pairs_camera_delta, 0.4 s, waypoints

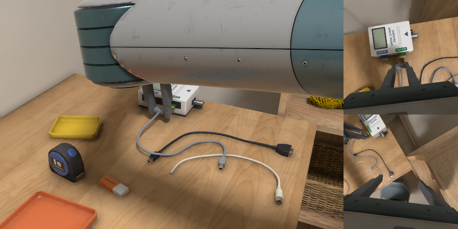R 291 -166 778, 0 87 50, 90 -21 38, 128. L -28 -11 925, 9 72 69, 91 21 -35, 32. Camera 490, 1 -87 -50

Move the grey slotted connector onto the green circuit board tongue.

R: position x=+0 y=+0 z=+0 | L: position x=+14 y=-4 z=+7 rotation rx=-0.2 ry=+0.2 rz=-0.2 grip=-32
